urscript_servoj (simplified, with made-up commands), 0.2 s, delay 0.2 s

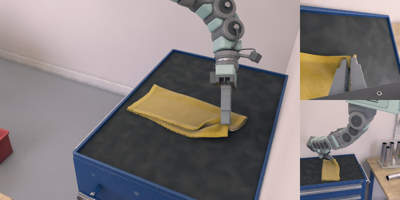R joints -16 19 11 3 -32 -26 34, 657 -249 1010, -14 -67 -73, -43 -62 65, 5. Torso joints 556. Camera 336 -884 1555, 14 80 -58, 99 -15 2
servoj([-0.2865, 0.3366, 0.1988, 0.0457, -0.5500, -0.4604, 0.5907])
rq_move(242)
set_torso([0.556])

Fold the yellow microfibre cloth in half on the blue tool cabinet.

servoj([-0.3123, 0.3281, 0.2199, 0.0538, -0.5208, -0.4622, 0.5705])
rq_move(243)
